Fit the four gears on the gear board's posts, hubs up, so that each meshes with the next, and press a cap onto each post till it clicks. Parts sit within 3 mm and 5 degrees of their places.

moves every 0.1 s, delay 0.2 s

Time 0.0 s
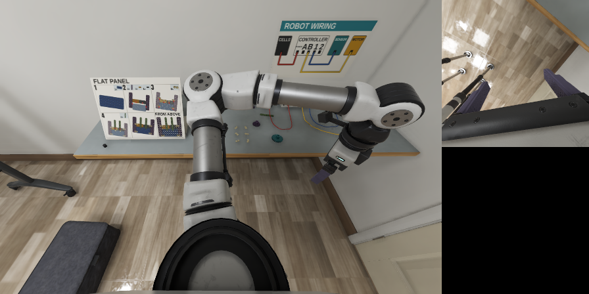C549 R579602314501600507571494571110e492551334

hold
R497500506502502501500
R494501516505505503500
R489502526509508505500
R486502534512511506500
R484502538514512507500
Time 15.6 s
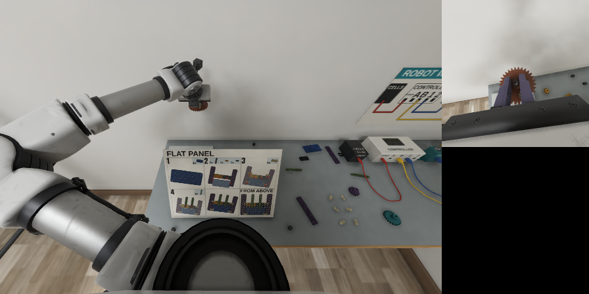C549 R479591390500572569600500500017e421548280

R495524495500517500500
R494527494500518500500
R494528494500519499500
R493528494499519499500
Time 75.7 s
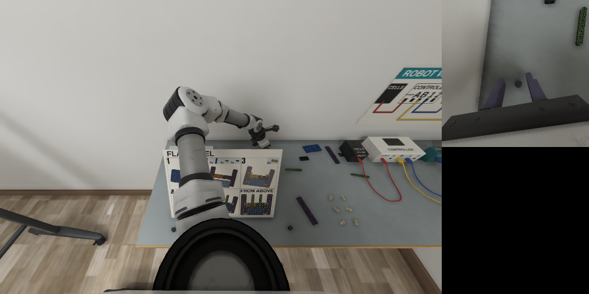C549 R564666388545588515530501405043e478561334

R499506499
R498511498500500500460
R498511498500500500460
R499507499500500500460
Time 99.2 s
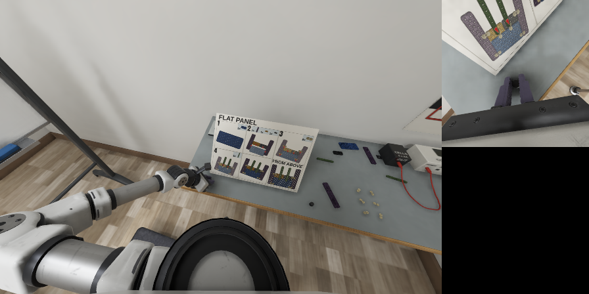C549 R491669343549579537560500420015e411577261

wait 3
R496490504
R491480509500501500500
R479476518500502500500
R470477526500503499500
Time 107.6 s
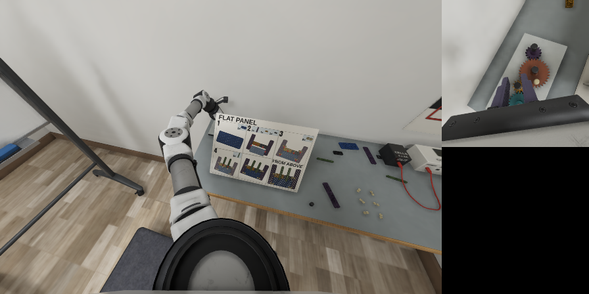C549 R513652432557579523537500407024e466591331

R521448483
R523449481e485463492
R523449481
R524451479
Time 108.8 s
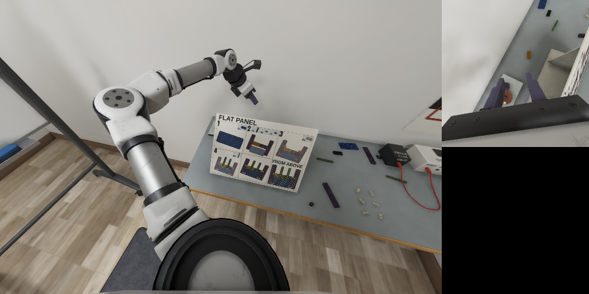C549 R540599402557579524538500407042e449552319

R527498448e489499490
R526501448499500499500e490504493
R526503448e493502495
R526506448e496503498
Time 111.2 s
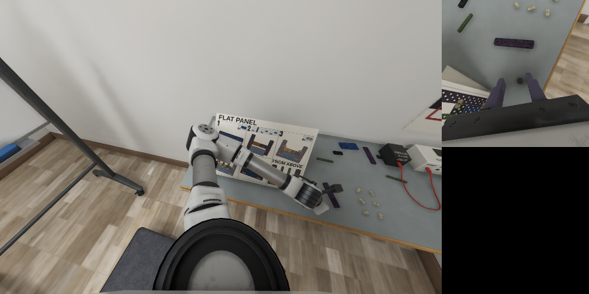C549 R600661312558578525539500408042e486592336

R501505501e499503500
Re499500500
hold
hold
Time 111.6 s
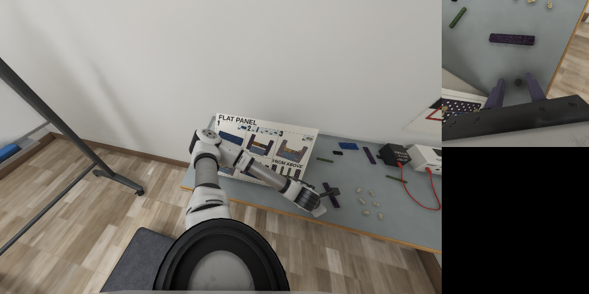C549 R601666313558578525539500408042e488597336

R501505499
R503510498500500499460
R503511498500500499460
R501507499500500500460
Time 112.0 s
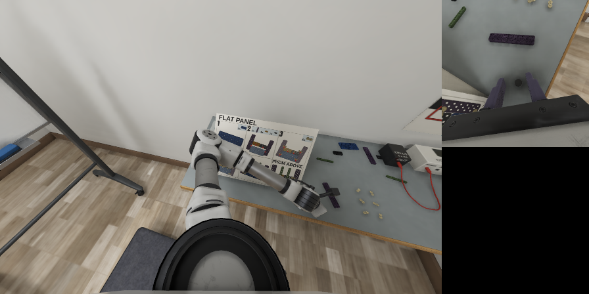C549 R602667313558578525539500408042e488598336

R500503500
hold
hold
R500500500500500500469
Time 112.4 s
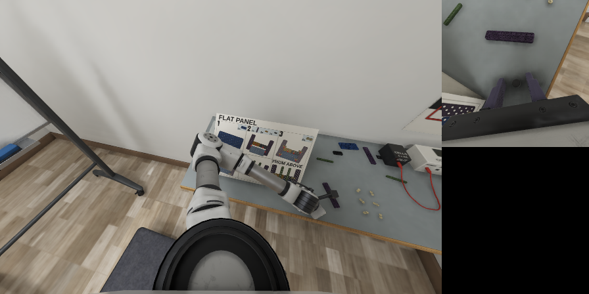C549 R602670312558578525539500408038e488600335

hold
hold
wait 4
R500487500e501489503
R500473501e499480505
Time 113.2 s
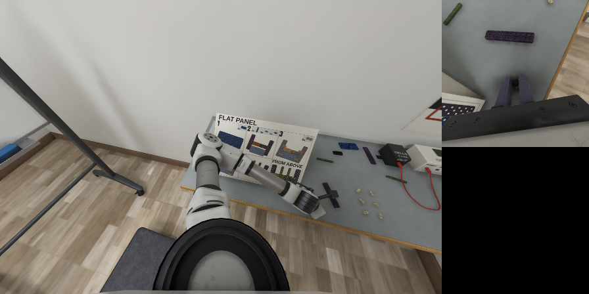C549 R602670312558578525539500408015e488601335

R495459505e493470505
R488454510e483464503
R481453517e473458500
R476454522e465455496
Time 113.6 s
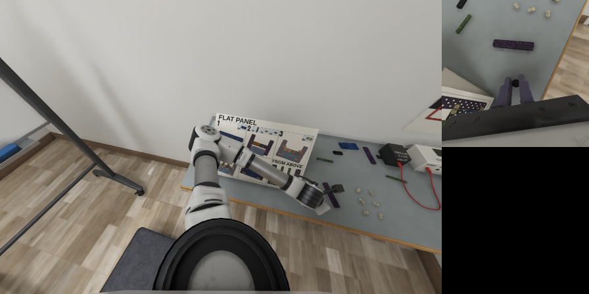C549 R601658314558578525539500408015e487594336

R474455525e463454491
R473455524e460455487
R474455524e463456483
R474457524e464458479
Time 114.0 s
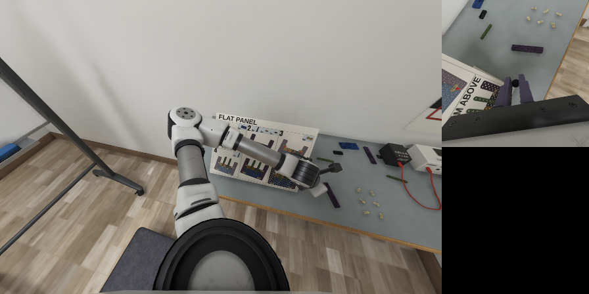C549 R591639322558578525539500408015e475576335

R473457526
R471458527
R469462529
R467465530
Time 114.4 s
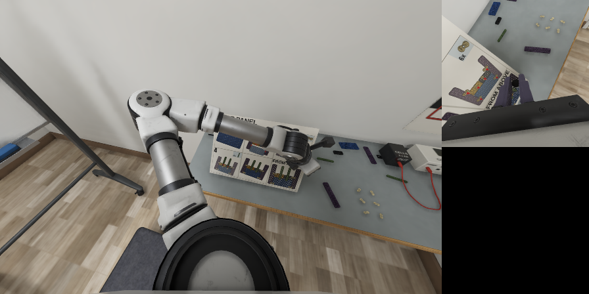C549 R580621333558578525539501408015e460558327

R465468532499500500500
R464471533
R463475535
R462479536500499500500
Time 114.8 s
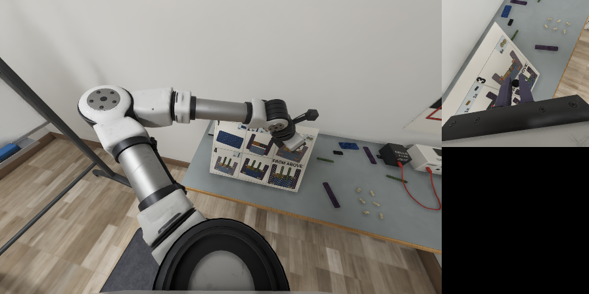C549 R567607345558578525539500408015e446550315

R460483537
R459487538500499500500
R458490538
R458493539500499500500
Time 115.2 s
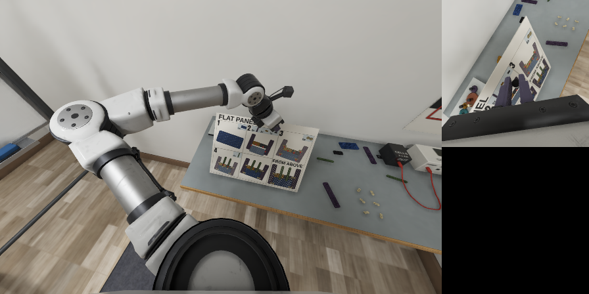C549 R551599360558578525540500408015e436554307

R458495539
R459495539500499500500
R459496538
R458496539500499500500
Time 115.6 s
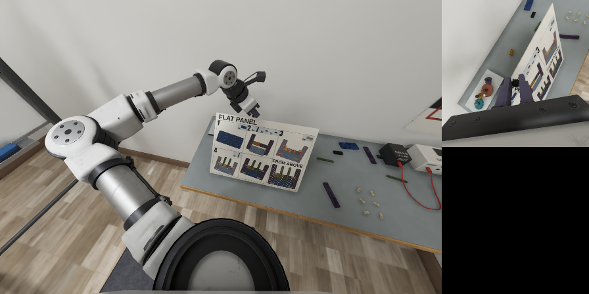C549 R535596376558578526541500409015e431560304

R458500539
R459504539500498500500
R462512539
R465519539
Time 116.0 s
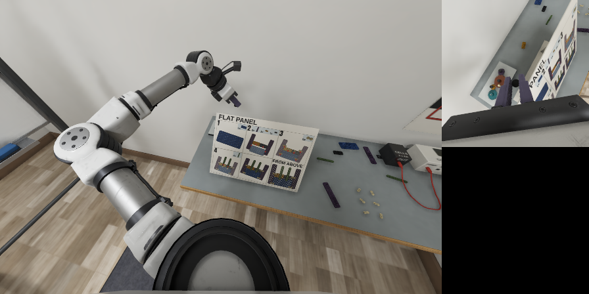C549 R518595392557578526542499409015e431565305

R469530536
R473537533
R478544529
R483548526
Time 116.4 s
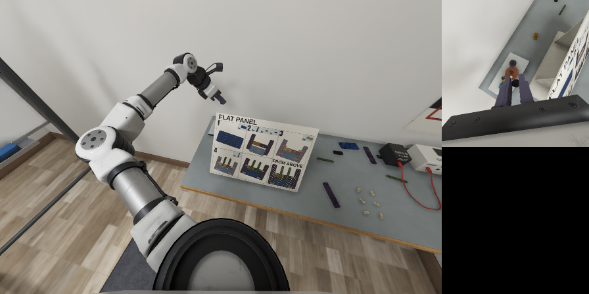C549 R504604407557578526543499410015e434571309

R487551523
R490552521
R491553519501499500500
R491553519
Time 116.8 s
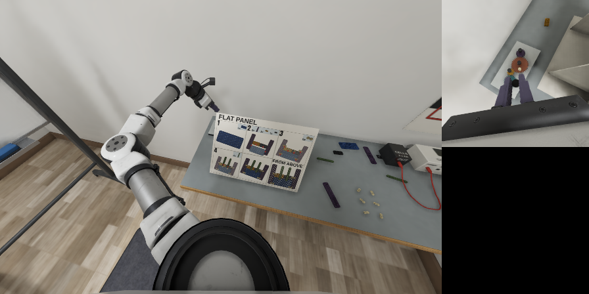C549 R497624418557578526543499410015e439582314

R492551517
R495548514
R502537510
R508524507
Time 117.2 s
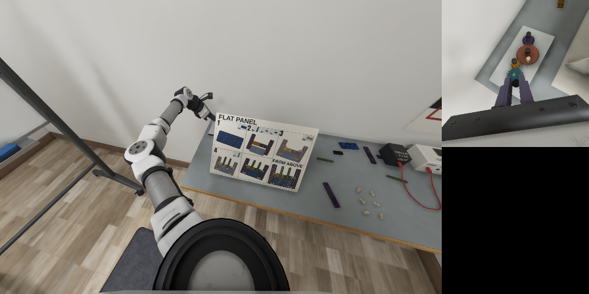C549 R494647425557577527543499410015e448595320

R507511504
R503504502
hold
hold
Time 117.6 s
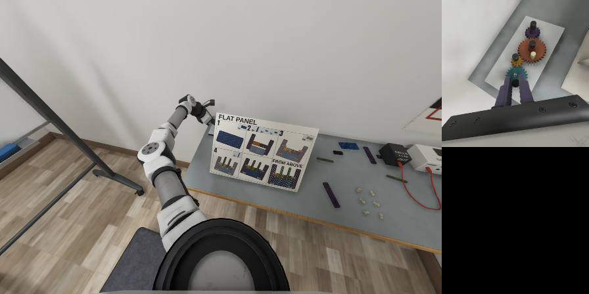C549 R496654427557578527543500410015e452597322

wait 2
R506500503
R512501507
R514503508
R511504506
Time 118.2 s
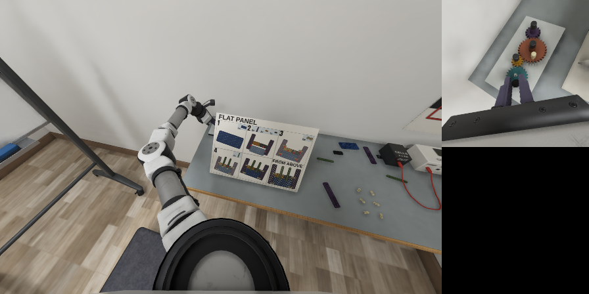C549 R497654428557578527543500410015e452597322

R506505503
R503505501
R500507500
R500507500
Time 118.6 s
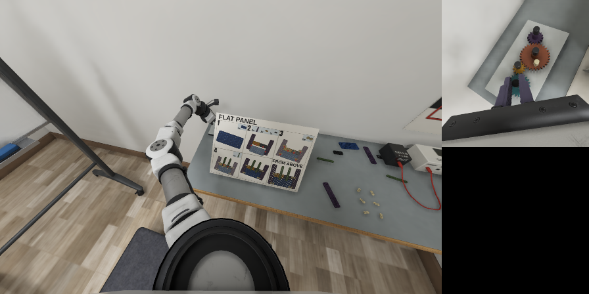C549 R502655430557578527543500410015e457598325

R500505500
hold
hold
hold
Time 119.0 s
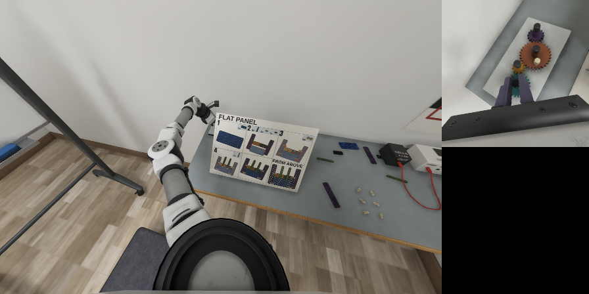C549 R502658430557578527543500410015e458599325

R500503500
R500506500
R500507500
R500505500
R500505500
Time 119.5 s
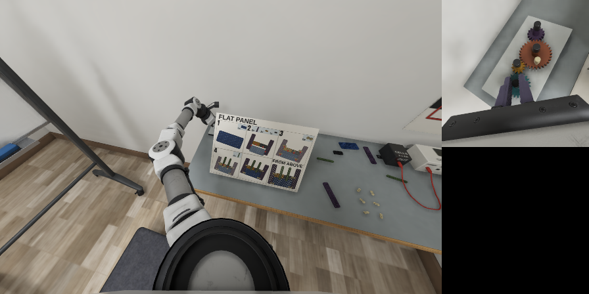C549 R502659430557577527543500410015e458599325

hold
hold
R500507500
R500508500
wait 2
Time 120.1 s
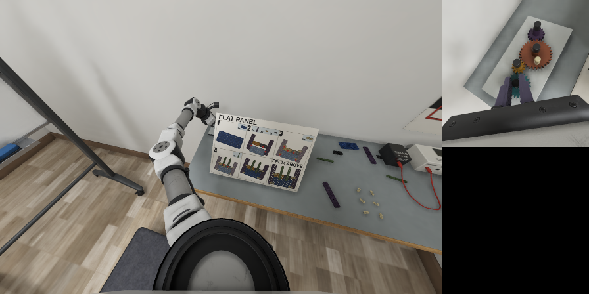C549 R502659431557577528543500410015e458600325

R500503500
R500499500
R499498500
hold
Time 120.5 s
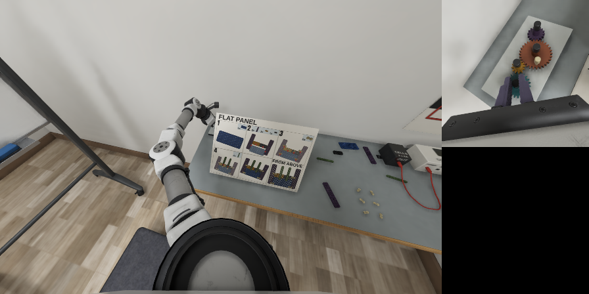C549 R502659430557577527543500410015e458600325

hold
hold
hold
R500498500500500500510
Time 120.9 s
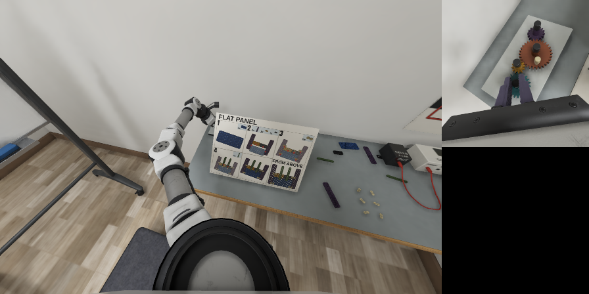C549 R502659430557578527543500410015e458600325

R500498500500500500509
hold
hold
hold
hold
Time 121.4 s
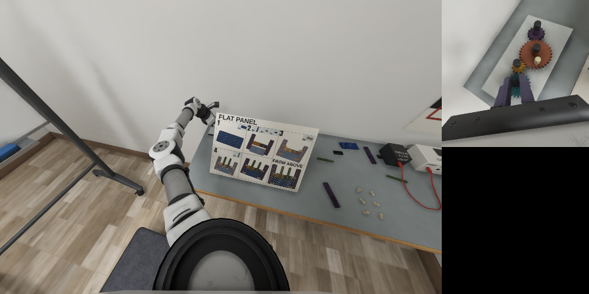C549 R502659430557578527543500410024e458599325

R500495499
R499484499
R494473498500500500540
R488466494500500500540
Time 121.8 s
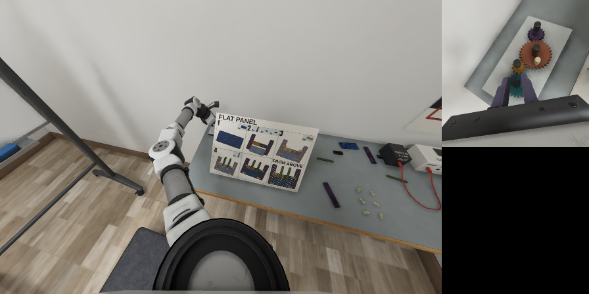C549 R502658430557578527543500410024e458599325

R482462491500500500540
R477460489500500500540
R476460488500500500540
R477461488500500500540
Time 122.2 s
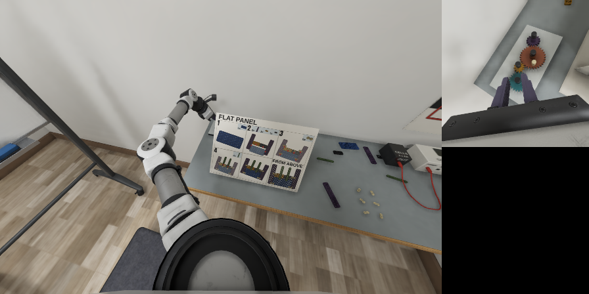C549 R497645428557578527543500410024e451593322

R481467490500501500540
R485475493500501500540
R491485496500500500533
R496493498
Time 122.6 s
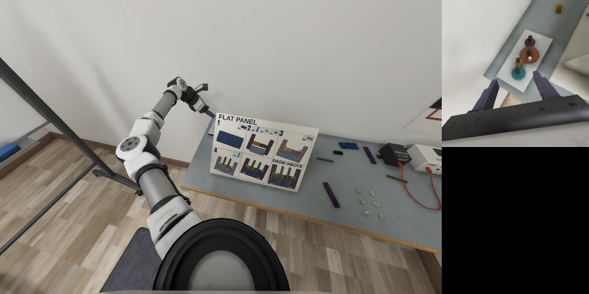C549 R488630424556578528544501410077e443586318

hold
hold
hold
hold
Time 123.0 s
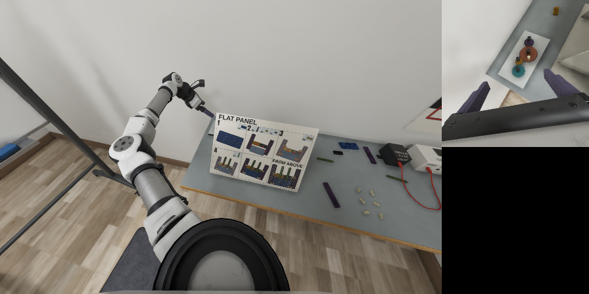C549 R486626423556578528544501410110e441584316

hold
hold
hold
hold
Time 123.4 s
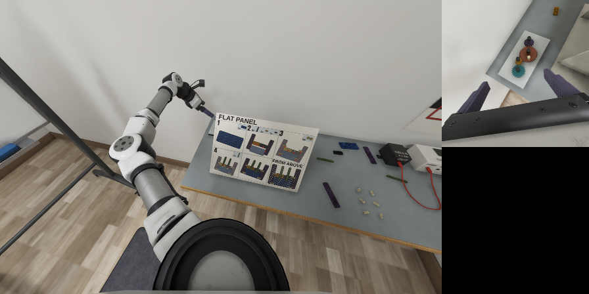C549 R486626423556578528544501410110e441584316

hold
hold
hold
hold
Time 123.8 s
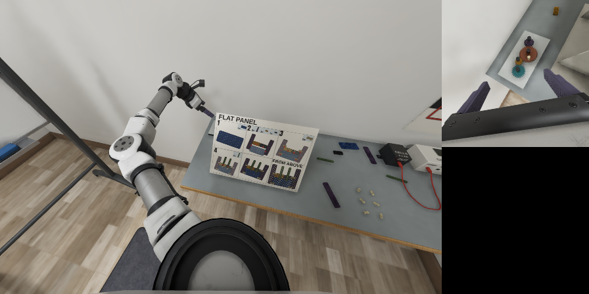C549 R486626423556578528544501410110e441584316

done
